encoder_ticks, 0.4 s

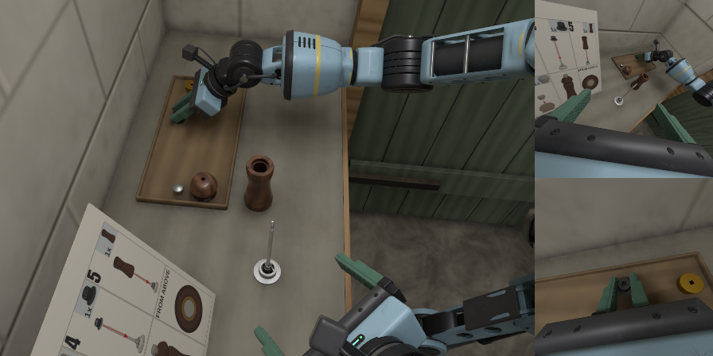R joints 56 33 -25 61 -138 42 -1, 689 -423 27, 71 4 -70, 6 -100 0, 21. L joints 47 27 -22 141 -127 86 23, 413 81 280, 47 -68 -56, -68 -68 25, 110. Torso joints 450. Base. Camera 462 279 766, 2 -60 -80, -99 -9 5
2688,2429,1762,2743,473,2524,2036,21,2580,2359,1800,3656,602,3026,2315,110,450,0,0,2048

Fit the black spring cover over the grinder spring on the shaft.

2683,2452,1767,2810,465,2572,2068,14,2580,2359,1800,3656,602,3026,2315,110,451,0,0,2048
